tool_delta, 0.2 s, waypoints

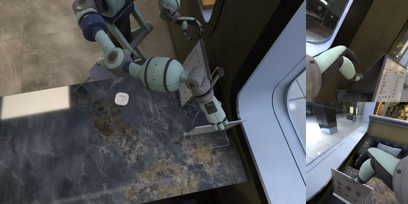R 262 870 333, 41 90 13, 28 1 -96, 34, tips 15 22 124, 21 71 126, 4 71 125, -12 72 122. L 224 1031 851, 32 29 -90, -92 33 -22, 34, tips 15 -22 124, 21 -71 125, 4 -71 125, -12 -72 122. Camera 1998, 0 91 41, 100 0 0

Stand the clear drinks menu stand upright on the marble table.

R522505450492501496501t500501500i500501500m500499500r499500499 L500500499499500500501t500502500i500500500m500500500r500500500
